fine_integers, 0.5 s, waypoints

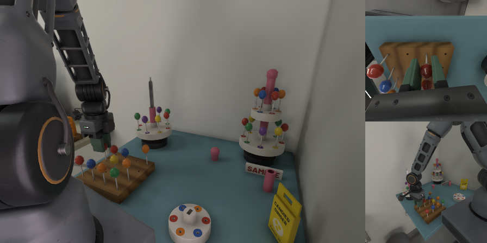R 332 263 89, 0 0 -100, 95 32 0, 22. Base. Camera 20 -264 385, 78 52 -36, 55 -84 -1
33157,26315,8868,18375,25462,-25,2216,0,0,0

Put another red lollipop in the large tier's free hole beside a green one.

33707,26830,13669,18334,25464,-38,1627,21,0,-7
